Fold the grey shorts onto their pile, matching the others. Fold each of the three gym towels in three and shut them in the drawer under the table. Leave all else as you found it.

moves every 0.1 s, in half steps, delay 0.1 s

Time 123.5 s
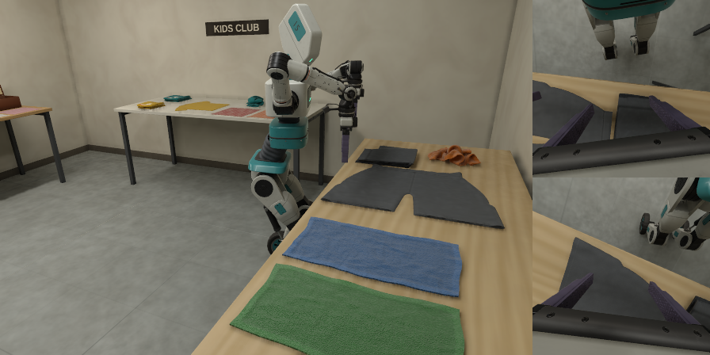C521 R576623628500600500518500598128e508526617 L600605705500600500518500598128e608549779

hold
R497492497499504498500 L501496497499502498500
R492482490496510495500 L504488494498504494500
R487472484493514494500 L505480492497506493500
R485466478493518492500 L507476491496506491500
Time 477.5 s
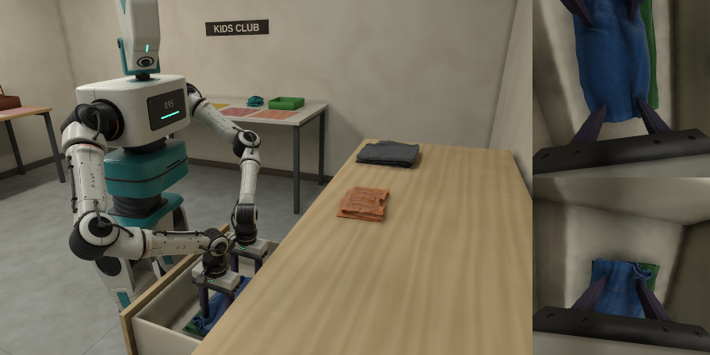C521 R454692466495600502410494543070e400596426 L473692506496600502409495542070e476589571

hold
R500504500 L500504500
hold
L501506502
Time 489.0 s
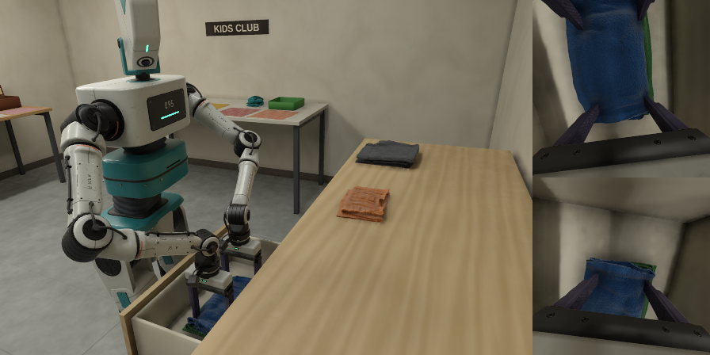C521 R451694468500600500409499542105e397597426 L470694508500600499409500542105e476590573

hold
hold
hold
R496496500 L499496503
R496486500499502503500 L499488503503500501500
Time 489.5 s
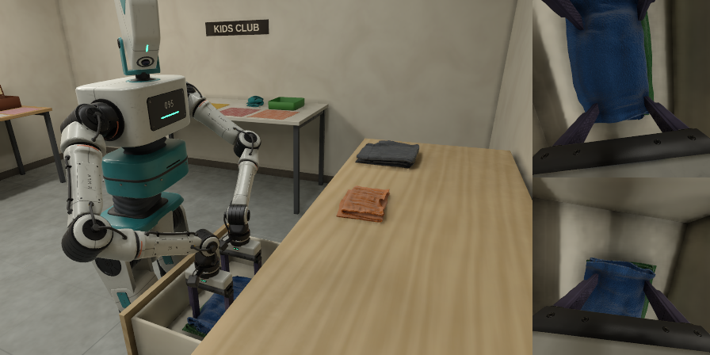C521 R451694468500600500409499542105e396597425 L470694508500600499409500542105e476590573

R498480501 L499480503
R500474500501500502500 L499474503503502501500
R500474500 L500474500
R500480500501500502500 L500480500501500502500
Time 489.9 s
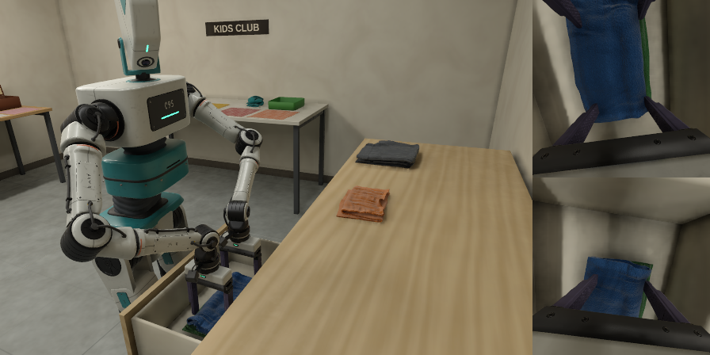C521 R450689468498600500410498543106e396595424 L470689508499600501410499543106e478587574

R500490500 L500488500
R500496500
hold
hold
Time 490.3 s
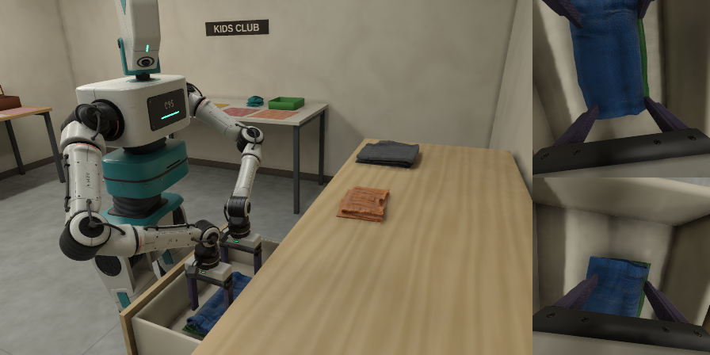C521 R450687468498600500410498543106e397594424 L470687508498600501410498543106e479587574

R493498503500500500460 L493500503501500502460
R485496506501500502460 L484498508501500502460
R478496509501500502460 L478496511501500502460
R476496509503500501500 L477494513501500502500
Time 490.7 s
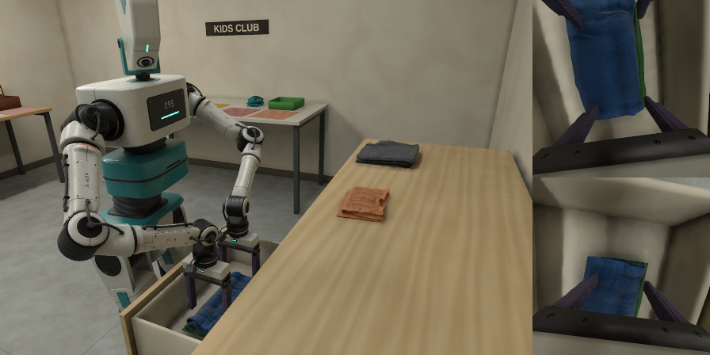C521 R448687469497600501410497543106e396594423 L467687509497600501410497543106e479587575

R474494510503500503460 L475494514501500504500
R474494510501500504460 L473494513501500504460
R474494510501500502460 L473494513501500504460
R473494508501500502460 L475494514501500504460
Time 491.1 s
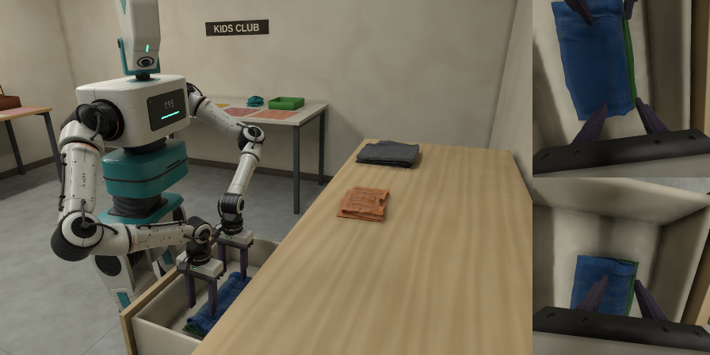C521 R443685471495600502410495543050e393593422 L462685512495600502410495543066e480587577

R477494507501500504468 L478494511501500502460
R481496507 L482496509501500502460
L490498506501500502477
R496500501
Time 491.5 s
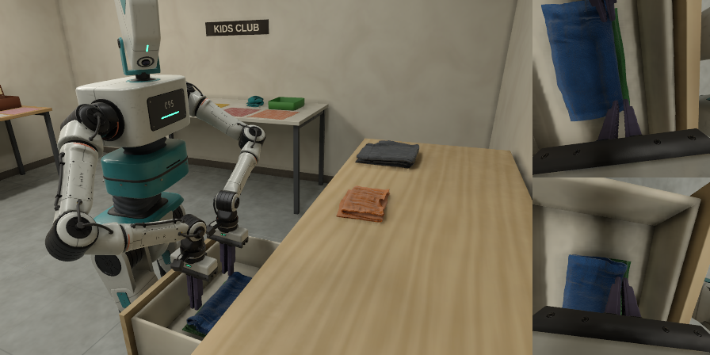C521 R438684473494600503410493543004e391593421 L457684514494600503410493543004e481587579

hold
hold
R495502504502498499500 L492502501
R488506509 L487506505502500499500
R484508508 L484508508
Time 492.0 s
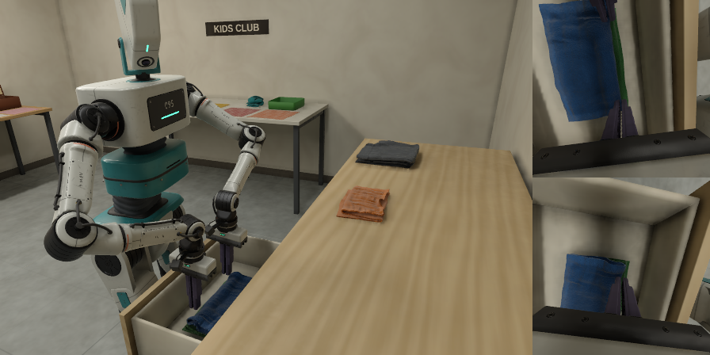C521 R437684474494600503410493542004e391593421 L456685515493600503410493542004e480587579

R486510508 L486510508
R488512507 L490512506
R491514505 L491514505
R494520502 L493520503
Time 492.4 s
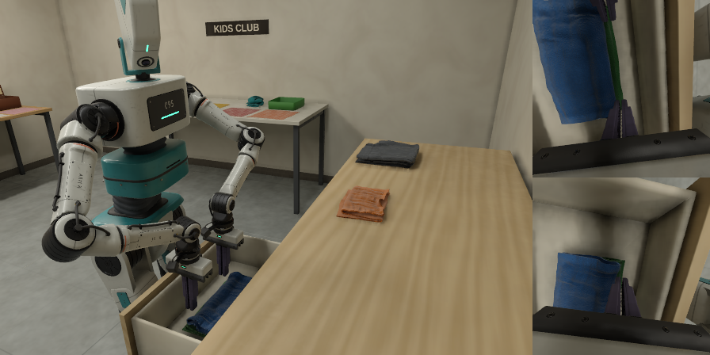C521 R434687475494600503410493542004e389594422 L453687516494600504410493542004e479589579

R494526502 L494526502
R494528502 L496528501499500498500
R498528501499500498500 L498528501
R500520500499500496500 L500522500499500498500
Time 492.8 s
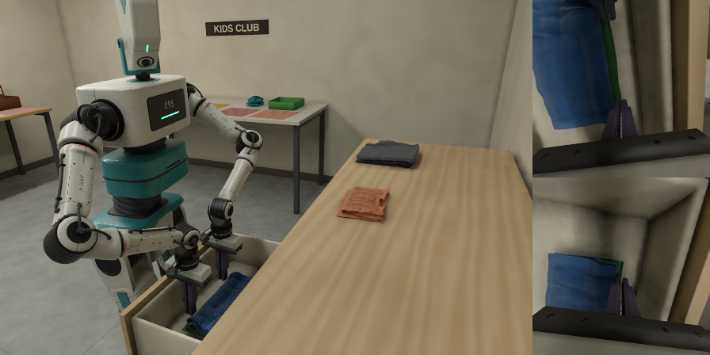C521 R433692476494600503410493542004e389596423 L452692517494600503410494542004e478591578

R502512499499500496500 L502514499497500497500
R507506497498500494500 L507504497496500495500
R515502494498500494500 L515500494498500494500
R520498490497500493500 L522498489497500493500
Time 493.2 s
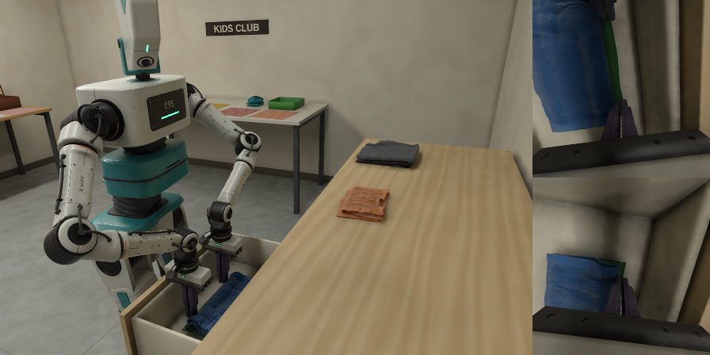C521 R435695475498600502409497542004e388597424 L454695516498600501410497543004e477592578

R524496489495500491500 L522498489496500491500
R520494490495500493500 L518494491496500491500
R517492493497500493500 L516492492495500493500
R514490492497500493500 L516490492495500493500
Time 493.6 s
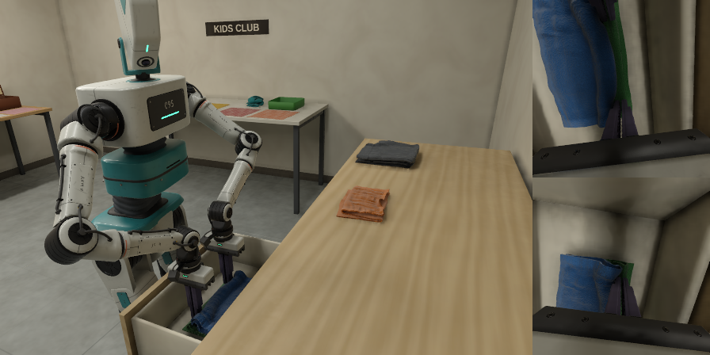C521 R439694473504600499409504542004e389597424 L458694514504600498410504543004e477591578

R514488492497500493500 L515488494497500493500
R515488494497500493500 L515488494497500493500
R515492494498500494500 L515492494498500494500
R514496492498500494500 L517496493499500496500
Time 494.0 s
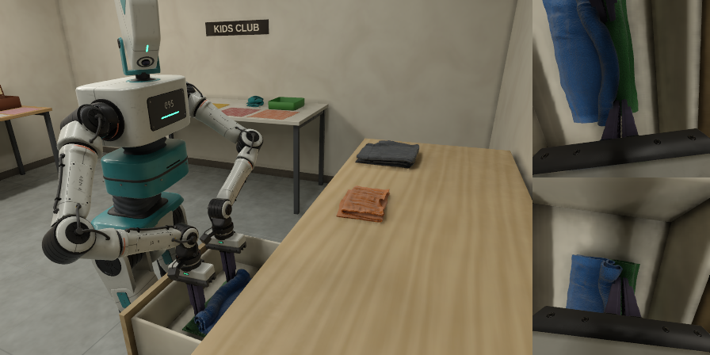C521 R442691472509600497410509542004e388596423 L461691512509600496410509542004e478590578

R516498492496500495500 L516498492499500496500
R517498493 L516498492499500496500
R517498493499500496500 L516498492499500496500
R516498492 L516498492499500496500
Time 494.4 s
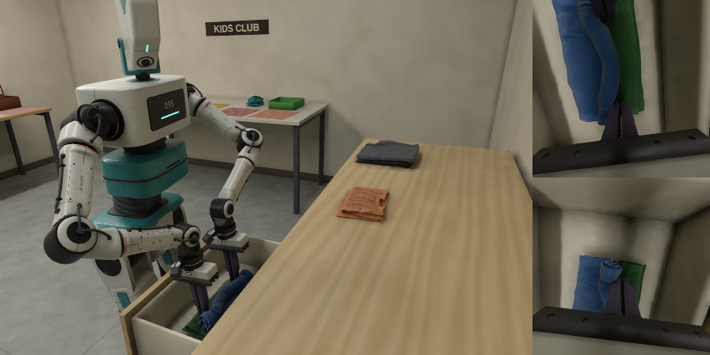C521 R446691470512599495410513542004e389596423 L465691511511599495410512542004e478589577

R514498492499500498500 L515498494
R511500496 L509498496
L504500499
R500500500
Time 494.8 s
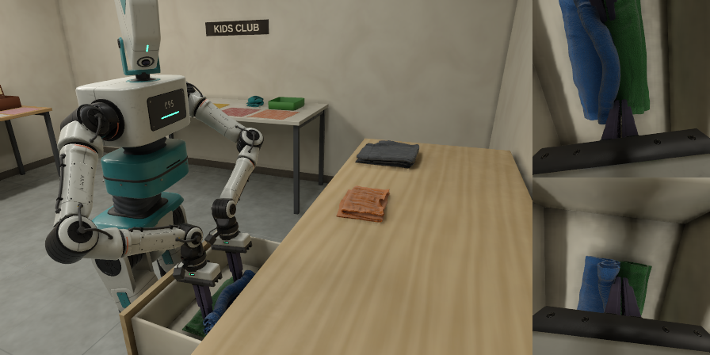C521 R448691469512599495410514542004e390596423 L467691510512599495410513542004e479589577

hold
hold
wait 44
R493492503501500502500 L494492502
R487484505501502504500 L488482507500500504500
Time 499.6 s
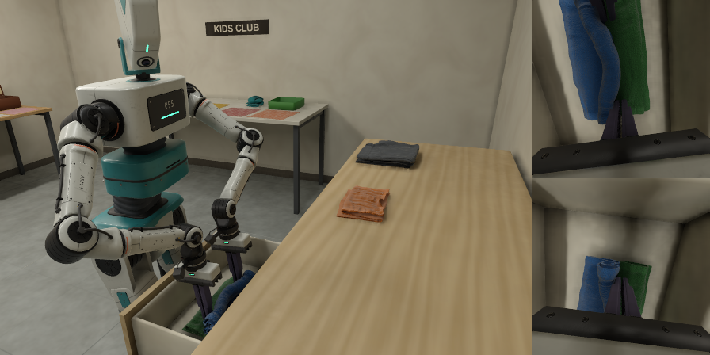C521 R447690469512599495410513542004e389596423 L466690510512599495410513542004e479589577

R491478504502502506500 L491476505500500506500
R494474502502500506500 L495476504502500506500
R500472500502500506500 L496474501504500505500
R500472500502500506500 L500472500504500505500
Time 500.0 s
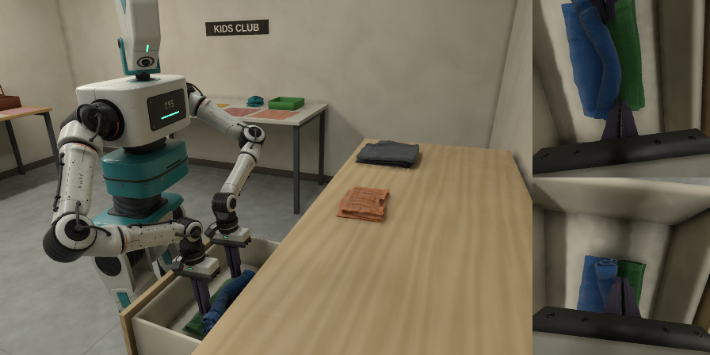C521 R445685470509600496410509543004e389594422 L465686511508600496410510542004e480587578

R500470500502500506500 L502470499502500506500
R500472500502500506500 L500472500502500506500
R500482500 L500482500
hold
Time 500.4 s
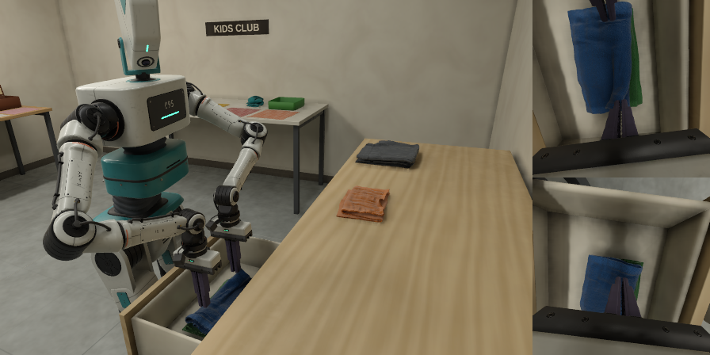C521 R446679470505600498410506543004e390592421 L465679511505600497410506542004e482583579

hold
hold
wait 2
R506500498500500500540 L505500496500500500540
R513502495500500500540 L510500494500500500540
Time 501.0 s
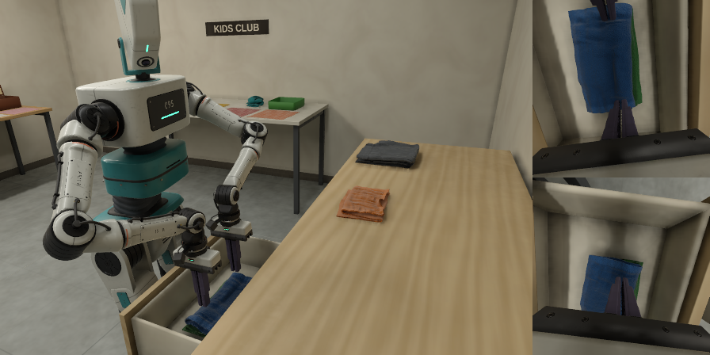C521 R446679470505600498410505543004e391592420 L465679511505600498410505542004e482583579

R517502493501500502540 L514500492501500502540
R515500494501500502540 L513500495501500502540
R515498494500498500540 L515500494500500500540
R514500492500500500535 L514500492500500500539
